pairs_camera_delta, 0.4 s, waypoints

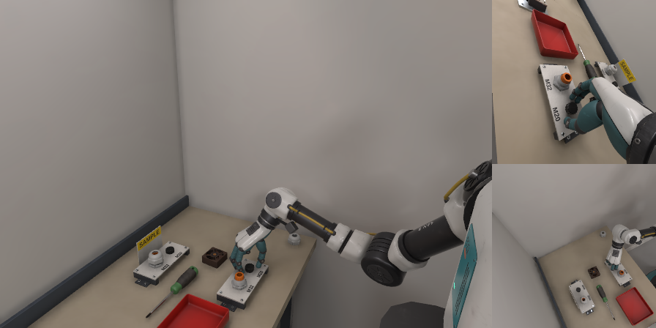R 12 304 1010, 0 93 38, -94 12 -31, 39, tips 14 20 124, 23 74 125, 6 74 126, -10 40 66, -21 39 60. Base. Camera 693, 1 -93 -37

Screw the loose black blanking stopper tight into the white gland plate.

position x=-1 y=-1 z=+0 rotation rx=-0.6 ry=-34.2 rz=-13.5 grip=-17 thumb thumb_x=+1 thumb_y=+10 thumb_z=+0 index index_x=+0 index_y=-10 index_z=+0 middle middle_x=+1 middle_y=-11 middle_z=+0 little little_x=+0 little_y=+0 little_z=+0 | base forward=+0 left=+0 turn_left=+0.0
